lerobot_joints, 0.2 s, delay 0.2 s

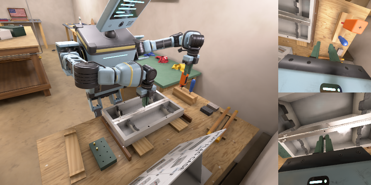R joints 117 6 -98 95 -85 82 -92, 419 45 132, 1 0 -100, 0 100 0, 8. L joints 140 67 -103 106 105 -100 40, 437 378 272, 0 -1 -100, -1 100 -1, 28. Torso joints 458. Base. Camera 918 -407 643, -66 53 -54, 59 80 6
{"right_j1.pos": 116.5, "right_j2.pos": 6.5, "right_j3.pos": -98.0, "right_j4.pos": 95.5, "right_j5.pos": -84.7, "right_j6.pos": 82.0, "right_j7.pos": -91.7, "right_grip.pos": 7, "left_j1.pos": 139.6, "left_j2.pos": 67.2, "left_j3.pos": -102.9, "left_j4.pos": 106.3, "left_j5.pos": 105.3, "left_j6.pos": -100.1, "left_j7.pos": 39.8, "left_grip.pos": 26, "t1.pos": 458.0, "forward.pos": 0.0, "left.pos": 0.0, "turn_left.pos": 0.0}

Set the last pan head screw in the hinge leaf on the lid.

{"right_j1.pos": 115.7, "right_j2.pos": 6.4, "right_j3.pos": -98.6, "right_j4.pos": 95.4, "right_j5.pos": -85.7, "right_j6.pos": 81.2, "right_j7.pos": -91.6, "right_grip.pos": 0, "left_j1.pos": 139.6, "left_j2.pos": 67.2, "left_j3.pos": -102.9, "left_j4.pos": 106.3, "left_j5.pos": 105.4, "left_j6.pos": -100.1, "left_j7.pos": 39.8, "left_grip.pos": 26, "t1.pos": 458.0, "forward.pos": 0.1, "left.pos": 0.1, "turn_left.pos": 0.0}
